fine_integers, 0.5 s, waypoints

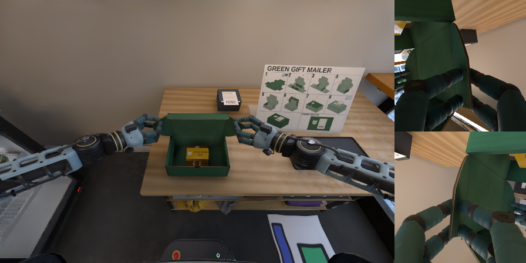R 491 -144 974, 67 69 -26, -74 65 -20, 0, tips 19 -9 131, 19 3 129, -19 3 129, -19 -10 130. L 496 138 973, 66 -71 -25, 75 63 19, 0, tips 19 10 129, 19 -3 128, -19 -3 125, -19 10 128. Base. Head 0 50. Camera 125 1 1381, 64 0 -77, 0 -100 0
49123,-14445,97378,-8900,16232,4164,0,1857,-919,13098,1857,344,12941,-1857,262,12875,-1857,-1050,12994,49629,13775,97321,9039,16154,-4415,0,1862,952,12948,1857,-335,12816,-1857,-259,12465,-1857,1045,12829,0,0,0,-7,8729

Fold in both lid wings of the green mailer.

48254,-12817,96683,-4670,16948,2191,0,1867,1288,11967,1857,-2113,11351,-1857,-2083,11333,-1857,1521,11444,48657,12091,96573,4933,16919,-2338,0,1879,-839,12007,1857,2105,11283,-1857,860,11853,-1857,-996,11703,8,-11,-3,-3,8714
